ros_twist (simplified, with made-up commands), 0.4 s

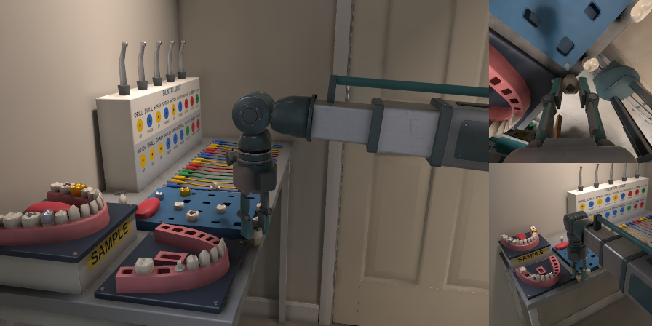R 662 -31 886, 0 0 -100, -74 -67 0, 25. Base. Camera 538 674 1241, 19 -94 -30, -98 -20 -1

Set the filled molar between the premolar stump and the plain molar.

twist: {linear: {x: 0.011, y: 0.020, z: 0.082}, angular: {x: 0.00, y: 0.00, z: 0.18}}
gripper: {position: 0.024}
cmd_vel: {linear: {x: 0.000, y: 0.000}, angular: {z: 0.000}}
